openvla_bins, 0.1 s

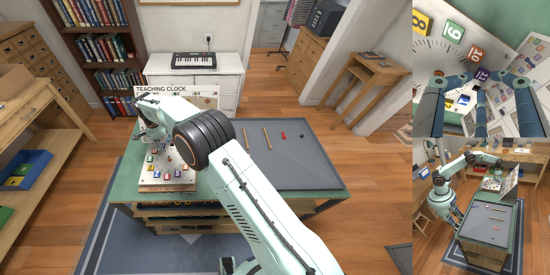R -215 26 784, 3 56 83, -3 -83 56, 37, tips 0 -26 145, 23 13 147, -23 13 146. Base. Head 0 50. Camera 702, 0 -64 -77

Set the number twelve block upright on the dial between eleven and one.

145 127 125 127 119 116 68 128 128 128 128 128 128 128 128 128 128 128 128 128 128
